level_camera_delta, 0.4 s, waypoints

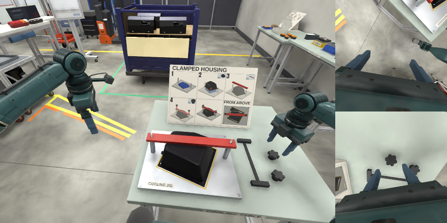R 432 481 373, -2 100 -2, 32 -1 -95, 60. L -260 365 402, 1 100 0, 32 0 -95, 110. Base. Head -9 40. Camera 564, 0 64 77, 100 0 0

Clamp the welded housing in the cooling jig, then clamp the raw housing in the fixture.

R508555501500498498500 L501500500500500500500 B500500500
